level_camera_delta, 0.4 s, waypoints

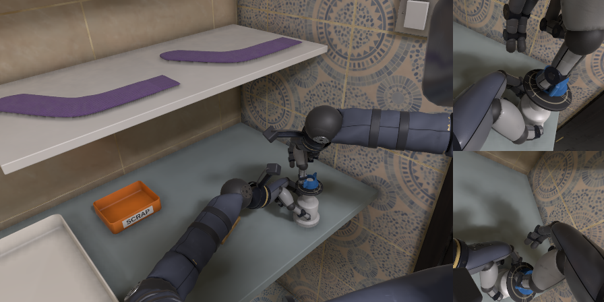R 151 535 729, 0 100 3, -5 -3 100, 53, tips 15 16 124, 24 83 125, 6 84 125, -10 40 66, -22 39 59. L 173 632 711, 78 61 -14, -18 0 -98, 46, tips 14 -10 124, 24 -71 125, 6 -72 125, -10 -42 56, -22 -42 51. Base. Camera 674, -3 54 84, 100 5 0

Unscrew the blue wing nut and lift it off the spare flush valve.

R548499503500504500507t502493500i500499500m500500500r500500500l500500500 L499503500500500501485t501465492i498514497m499516495r500500500l500500500 B500500500
